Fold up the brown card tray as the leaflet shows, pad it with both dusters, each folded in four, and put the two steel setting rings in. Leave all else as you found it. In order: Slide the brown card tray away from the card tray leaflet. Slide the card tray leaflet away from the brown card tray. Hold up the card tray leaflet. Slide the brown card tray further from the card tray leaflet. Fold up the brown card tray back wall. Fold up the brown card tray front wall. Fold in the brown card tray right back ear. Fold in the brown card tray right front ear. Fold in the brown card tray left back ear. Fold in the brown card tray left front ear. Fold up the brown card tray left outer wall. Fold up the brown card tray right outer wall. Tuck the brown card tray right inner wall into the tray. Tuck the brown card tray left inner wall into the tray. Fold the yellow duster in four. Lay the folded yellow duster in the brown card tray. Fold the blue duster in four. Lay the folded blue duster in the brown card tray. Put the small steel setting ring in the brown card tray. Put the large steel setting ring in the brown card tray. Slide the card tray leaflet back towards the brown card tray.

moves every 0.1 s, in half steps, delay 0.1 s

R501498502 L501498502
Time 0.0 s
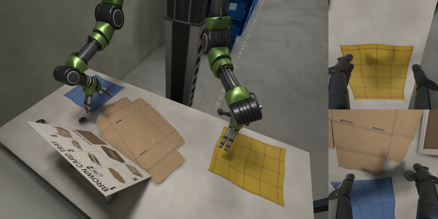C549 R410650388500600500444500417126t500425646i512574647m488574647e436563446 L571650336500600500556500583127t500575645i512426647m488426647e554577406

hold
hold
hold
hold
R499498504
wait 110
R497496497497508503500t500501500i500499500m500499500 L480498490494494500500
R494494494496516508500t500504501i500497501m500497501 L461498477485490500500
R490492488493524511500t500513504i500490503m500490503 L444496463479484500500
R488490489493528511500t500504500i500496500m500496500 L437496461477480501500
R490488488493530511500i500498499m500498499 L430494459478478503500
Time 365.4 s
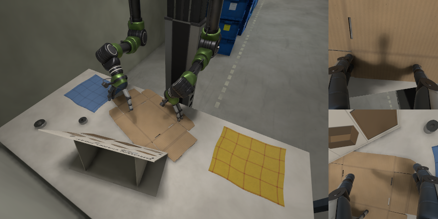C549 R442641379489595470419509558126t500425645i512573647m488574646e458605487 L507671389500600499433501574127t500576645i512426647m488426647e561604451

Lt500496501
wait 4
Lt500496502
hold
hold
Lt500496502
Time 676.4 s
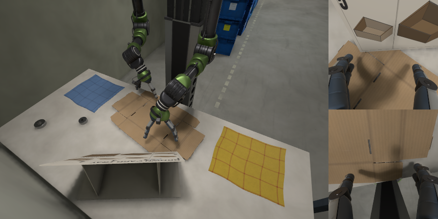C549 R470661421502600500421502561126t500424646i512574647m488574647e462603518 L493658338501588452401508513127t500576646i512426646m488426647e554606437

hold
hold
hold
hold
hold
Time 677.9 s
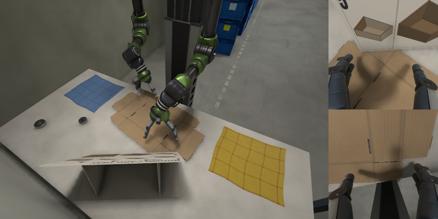C549 R470661421502600500421502561126t500424646i512574647m488574647e462603518 L493658338501588452401508513127t500576646i512426646m488426647e554606437

hold
hold
hold
hold
hold
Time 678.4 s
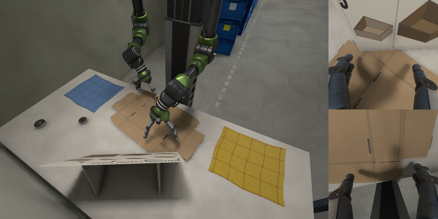C549 R470661421502600500421502561126t500424646i512574647m488574647e462603518 L493658338501588452401508513127t500576646i512426646m488426647e554606437

hold
hold
hold
hold
hold
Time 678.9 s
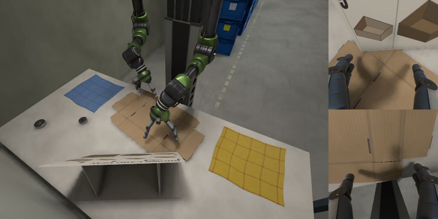C549 R470661421502600500421502561126t500424646i512574647m488574647e462603518 L493658338501588452401508513127t500576646i512426646m488426647e554606437

hold
hold
hold
hold
hold
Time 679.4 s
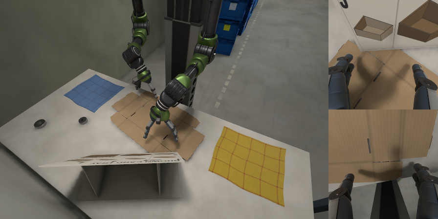C549 R470661421502600500421502561126t500424646i512574647m488574647e462603518 L493658338501588452401508513127t500576646i512426646m488426647e554606437

hold
hold
hold
hold
hold
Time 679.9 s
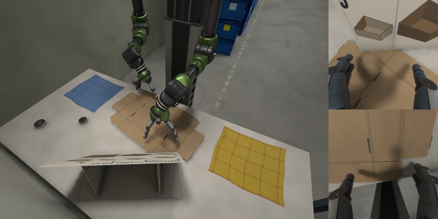C549 R470661421502600500421502561126t500424646i512574647m488574647e462603518 L493658338501588452401508513127t500576646i512426646m488426647e554606437

hold
hold
hold
hold
hold
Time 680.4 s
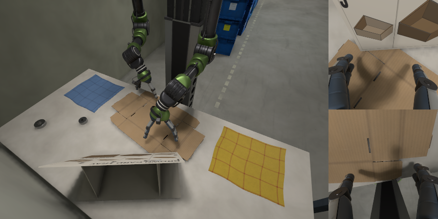C549 R470661421502600500421502561126t500424646i512574647m488574647e462603518 L493658338501588452401508513127t500576646i512426646m488426647e554606437

hold
hold
hold
hold
hold
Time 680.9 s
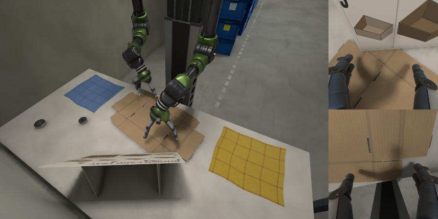C549 R470661421502600500421502561126t500424646i512574647m488574647e462603518 L493658338501588452401508513127t500576646i512426646m488426647e554606437

hold
hold
hold
hold
hold
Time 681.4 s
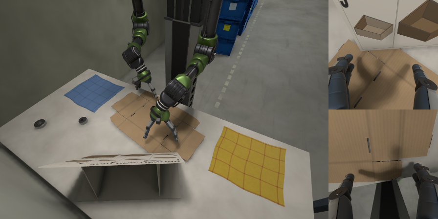C549 R470661421502600500421502561126t500424646i512574647m488574647e462603518 L493658338501588452401508513127t500576646i512426646m488426647e554606437

hold
hold
hold
hold
hold
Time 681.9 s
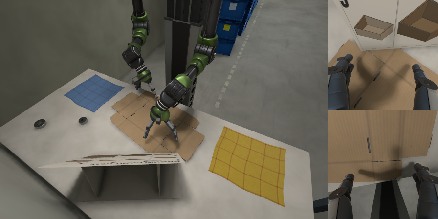C549 R470661421502600500421502561126t500424646i512574647m488574647e462603518 L493658338501588452401508513127t500576646i512426646m488426647e554606437

hold
hold
hold
hold
hold
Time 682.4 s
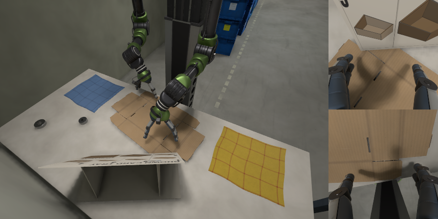C549 R470661421502600500421502561126t500424646i512574647m488574647e462603518 L493658338501588452401508513127t500576646i512426646m488426647e554606437

hold
hold
hold
hold
hold
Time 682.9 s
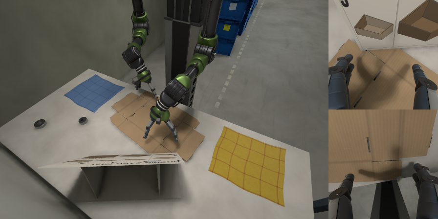C549 R470661421502600500421502561126t500424646i512574647m488574647e462603518 L493658338501588452401508513127t500576646i512426646m488426647e554606437

hold
hold
hold
hold
hold
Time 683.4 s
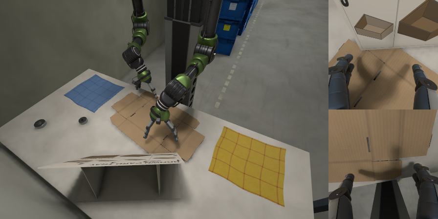C549 R470661421502600500421502561126t500424646i512574647m488574647e462603518 L493658338501588452401508513127t500576646i512426646m488426647e554606437

hold
hold
hold
hold
hold
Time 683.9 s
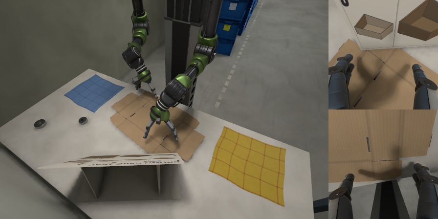C549 R470661421502600500421502561126t500424646i512574647m488574647e462603518 L493658338501588452401508513127t500576646i512426646m488426647e554606437

hold
hold
hold
hold
hold
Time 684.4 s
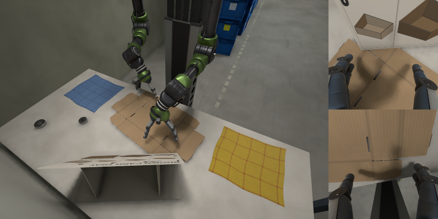C549 R470661421502600500421502561126t500424646i512574647m488574647e462603518 L493658338501588452401508513127t500576646i512426646m488426647e554606437

hold
hold
hold
hold
hold
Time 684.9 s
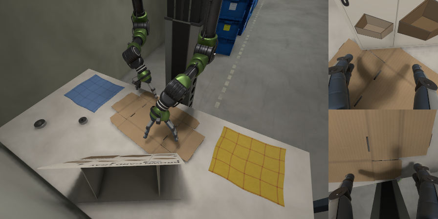C549 R470661421502600500421502561126t500424646i512574647m488574647e462603518 L493658338501588452401508513127t500576646i512426646m488426647e554606437

hold
hold
hold
hold
hold
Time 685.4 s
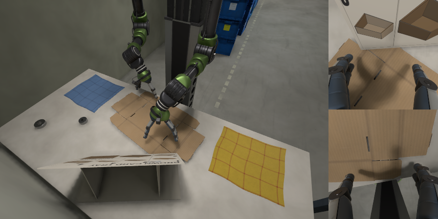C549 R470661421502600500421502561126t500424646i512574647m488574647e462603518 L493658338501588452401508513127t500576646i512426646m488426647e554606437

hold
hold
hold
hold
hold
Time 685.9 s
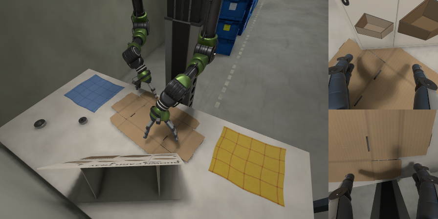C549 R470661421502600500421502561126t500424646i512574647m488574647e462603518 L493658338501588452401508513127t500576646i512426646m488426647e554606437

hold
hold
hold
hold
hold
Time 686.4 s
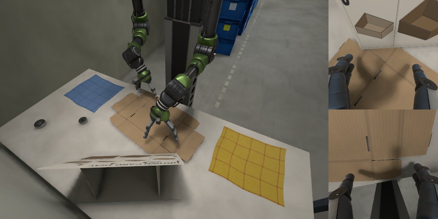C549 R470661421502600500421502561126t500424646i512574647m488574647e462603518 L493658338501588452401508513127t500576646i512426646m488426647e554606437

hold
hold
hold
hold
hold
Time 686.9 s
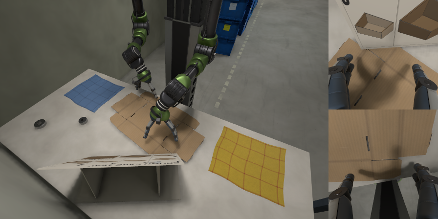C549 R470661421502600500421502561126t500424646i512574647m488574647e462603518 L493658338501588452401508513127t500576646i512426646m488426647e554606437

hold
hold
hold
hold
hold
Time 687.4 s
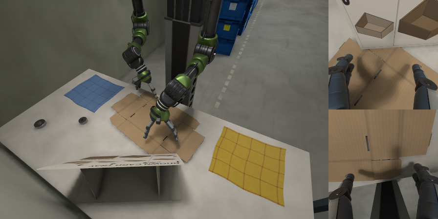C549 R470661421502600500421502561126t500424646i512574647m488574647e462603518 L493658338501588452401508513127t500576646i512426646m488426647e554606437

hold
hold
hold
hold
hold
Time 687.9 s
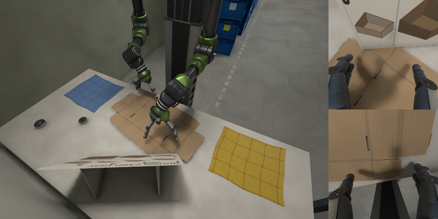C549 R470661421502600500421502561126t500424646i512574647m488574647e462603518 L493658338501588452401508513127t500576646i512426646m488426647e554606437

hold
hold
hold
hold
hold
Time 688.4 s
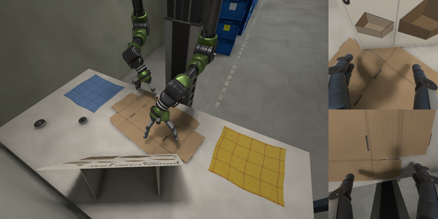C549 R470661421502600500421502561126t500424646i512574647m488574647e462603518 L493658338501588452401508513127t500576646i512426646m488426647e554606437

hold
hold
hold
hold
hold
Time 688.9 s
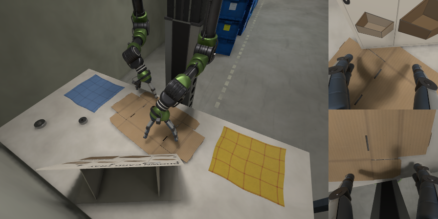C549 R470661421502600500421502561126t500424646i512574647m488574647e462603518 L493658338501588452401508513127t500576646i512426646m488426647e554606437

hold
hold
hold
hold
hold
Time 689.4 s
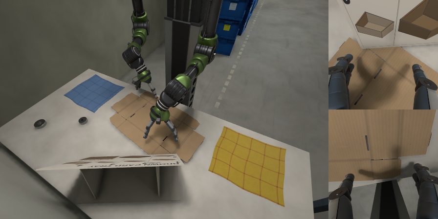C549 R470661421502600500421502561126t500424646i512574647m488574647e462603518 L493658338501588452401508513127t500576646i512426646m488426647e554606437

hold
hold
hold
hold
hold
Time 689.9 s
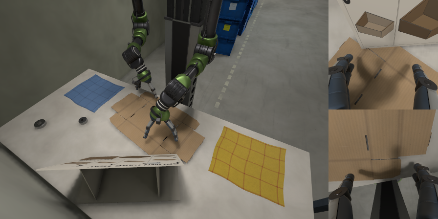C549 R470661421502600500421502561126t500424646i512574647m488574647e462603518 L493658338501588452401508513127t500576646i512426646m488426647e554606437

hold
hold
hold
hold
hold
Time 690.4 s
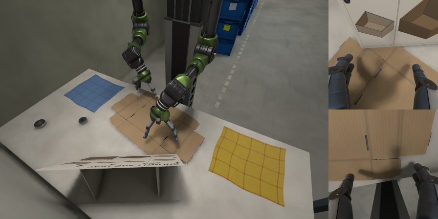C549 R470661421502600500421502561126t500424646i512574647m488574647e462603518 L493658338501588452401508513127t500576646i512426646m488426647e554606437

hold
hold
hold
hold
hold
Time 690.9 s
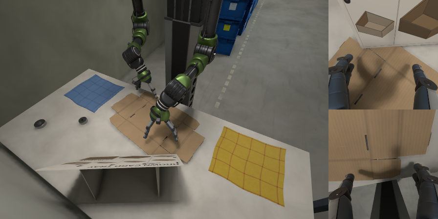C549 R470661421502600500421502561126t500424646i512574647m488574647e462603518 L493658338501588452401508513127t500576646i512426646m488426647e554606437

hold
hold
hold
hold
hold
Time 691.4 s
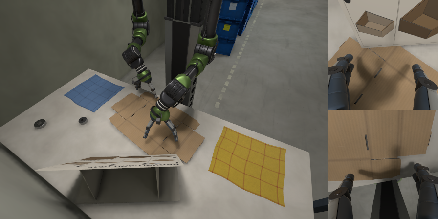C549 R470661421502600500421502561126t500424646i512574647m488574647e462603518 L493658338501588452401508513127t500576646i512426646m488426647e554606437

hold
hold
hold
hold
hold
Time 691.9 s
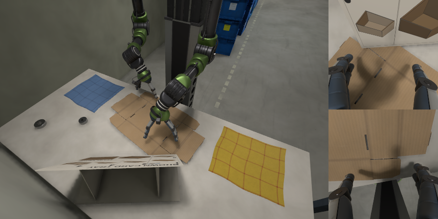C549 R470661421502600500421502561126t500424646i512574647m488574647e462603518 L493658338501588452401508513127t500576646i512426646m488426647e554606437

hold
hold
hold
hold
hold
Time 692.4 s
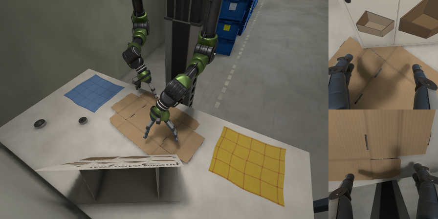C549 R470661421502600500421502561126t500424646i512574647m488574647e462603518 L493658338501588452401508513127t500576646i512426646m488426647e554606437

hold
hold
hold
hold
hold
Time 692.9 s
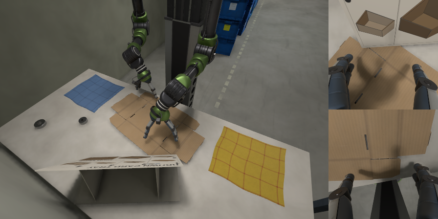C549 R470661421502600500421502561126t500424646i512574647m488574647e462603518 L493658338501588452401508513127t500576646i512426646m488426647e554606437

hold
hold
hold
hold
hold
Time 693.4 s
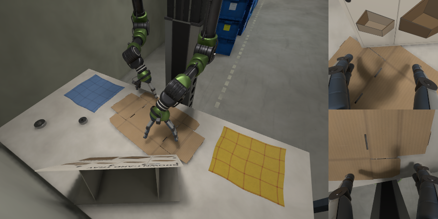C549 R470661421502600500421502561126t500424646i512574647m488574647e462603518 L493658338501588452401508513127t500576646i512426646m488426647e554606437

hold
hold
hold
hold
hold
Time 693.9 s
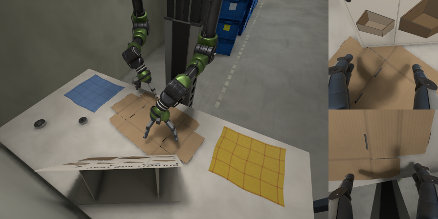C549 R470661421502600500421502561126t500424646i512574647m488574647e462603518 L493658338501588452401508513127t500576646i512426646m488426647e554606437

hold
hold
hold
hold
hold
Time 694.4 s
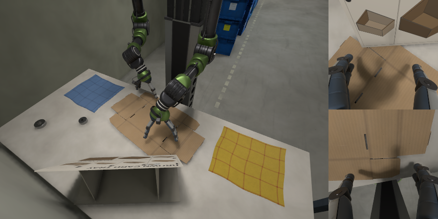C549 R470661421502600500421502561126t500424646i512574647m488574647e462603518 L493658338501588452401508513127t500576646i512426646m488426647e554606437

hold
hold
hold
hold
hold
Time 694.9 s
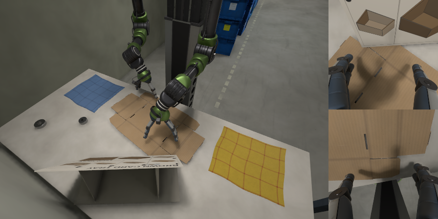C549 R470661421502600500421502561126t500424646i512574647m488574647e462603518 L493658338501588452401508513127t500576646i512426646m488426647e554606437

hold
hold
hold
hold
hold
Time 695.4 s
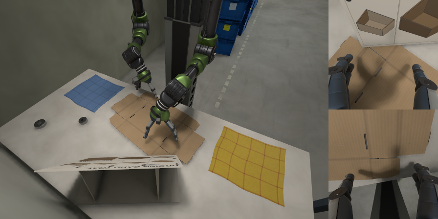C549 R470661421502600500421502561126t500424646i512574647m488574647e462603518 L493658338501588452401508513127t500576646i512426646m488426647e554606437

hold
hold
hold
hold
hold
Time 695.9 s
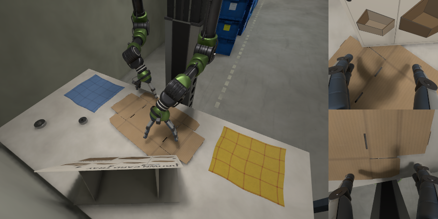C549 R470661421502600500421502561126t500424646i512574647m488574647e462603518 L493658338501588452401508513127t500576646i512426646m488426647e554606437

hold
hold
hold
hold
hold
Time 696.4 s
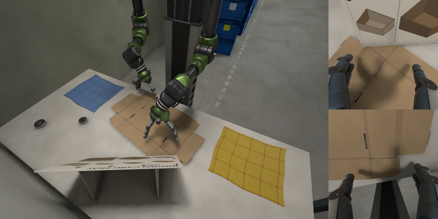C549 R470661421502600500421502561126t500424646i512574647m488574647e462603518 L493658338501588452401508513127t500576646i512426646m488426647e554606437

hold
hold
hold
hold
hold
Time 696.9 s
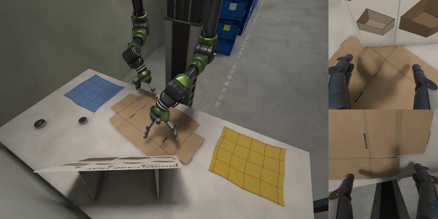C549 R470661421502600500421502561126t500424646i512574647m488574647e462603518 L493658338501588452401508513127t500576646i512426646m488426647e554606437

hold
hold
hold
hold
hold
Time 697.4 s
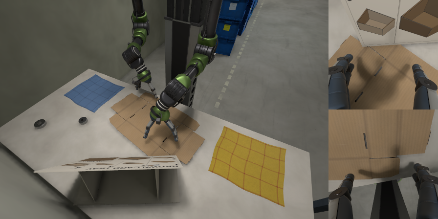C549 R470661421502600500421502561126t500424646i512574647m488574647e462603518 L493658338501588452401508513127t500576646i512426646m488426647e554606437

hold
hold
hold
hold
hold
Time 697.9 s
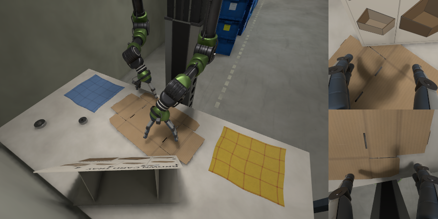C549 R470661421502600500421502561126t500424646i512574647m488574647e462603518 L493658338501588452401508513127t500576646i512426646m488426647e554606437

hold
hold
hold
hold
hold
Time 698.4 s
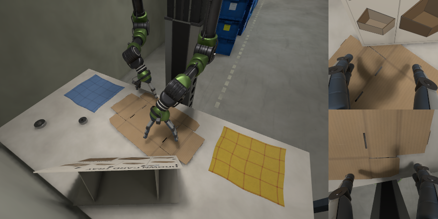C549 R470661421502600500421502561126t500424646i512574647m488574647e462603518 L493658338501588452401508513127t500576646i512426646m488426647e554606437

hold
hold
hold
hold
hold
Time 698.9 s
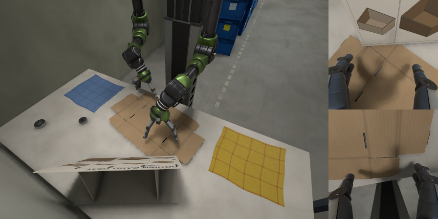C549 R470661421502600500421502561126t500424646i512574647m488574647e462603518 L493658338501588452401508513127t500576646i512426646m488426647e554606437

hold
hold
hold
hold
hold
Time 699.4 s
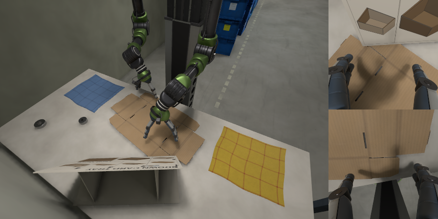C549 R470661421502600500421502561126t500424646i512574647m488574647e462603518 L493658338501588452401508513127t500576646i512426646m488426647e554606437

hold
hold
hold
hold
hold
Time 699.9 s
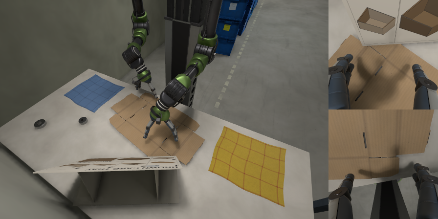C549 R470661421502600500421502561126t500424646i512574647m488574647e462603518 L493658338501588452401508513127t500576646i512426646m488426647e554606437

hold
hold
hold
hold
hold
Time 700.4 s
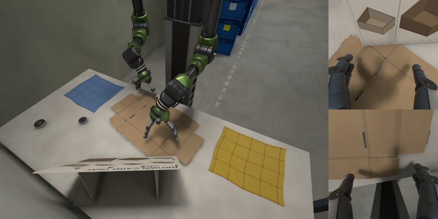C549 R470661421502600500421502561126t500424646i512574647m488574647e462603518 L493658338501588452401508513127t500576646i512426646m488426647e554606437

hold
hold
hold
hold
hold
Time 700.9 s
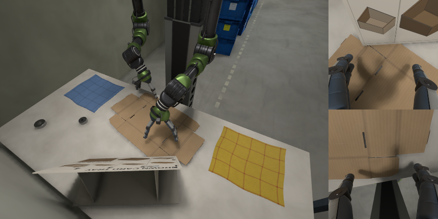C549 R470661421502600500421502561126t500424646i512574647m488574647e462603518 L493658338501588452401508513127t500576646i512426646m488426647e554606437

hold
hold
hold
hold
hold
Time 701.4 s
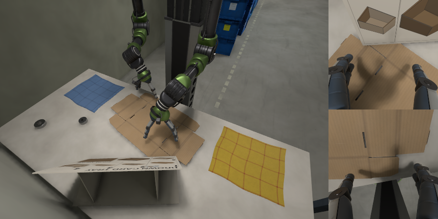C549 R470661421502600500421502561126t500424646i512574647m488574647e462603518 L493658338501588452401508513127t500576646i512426646m488426647e554606437

hold
hold
hold
hold
hold
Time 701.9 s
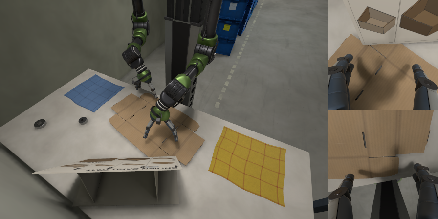C549 R470661421502600500421502561126t500424646i512574647m488574647e462603518 L493658338501588452401508513127t500576646i512426646m488426647e554606437

hold
hold
hold
hold
hold
